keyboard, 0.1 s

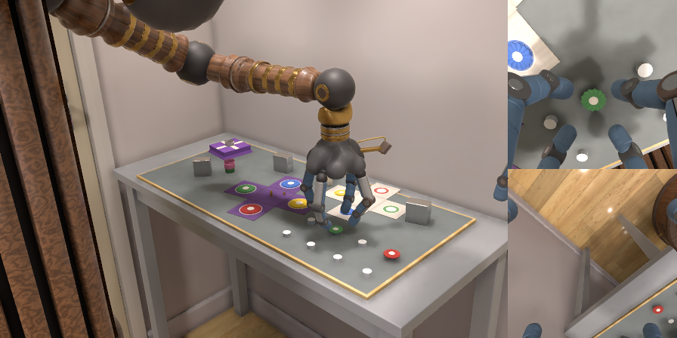R 423 356 620, 0 100 0, -65 0 76, 195, tips 0 -110 179, 109 0 179, 0 109 179, -109 0 179. L 144 539 1004, 0 100 0, 80 0 -60, 61, tips 0 41 179, 41 0 179, 0 -40 179, -40 0 179. Camera 598, -3 39 92, 100 7 0

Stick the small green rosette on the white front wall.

-
